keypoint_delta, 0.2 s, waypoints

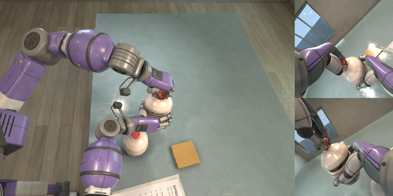R 79 679 362, 37 45 81, 91 0 -42, 96, tips 16 -13 122, 21 103 125, 4 102 126, -13 98 122. L 80 590 370, 6 99 11, -100 6 1, 6, tips 15 -38 122, 20 -60 125, 3 -58 125, -12 -55 122. Camera 862, 5 85 52, 100 -6 0

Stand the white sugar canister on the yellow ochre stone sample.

R500499499509500496489500506t497528502i499471503m502477499r501493501 L501505500504500500492501501t503482493i499517493m501509496r500500500
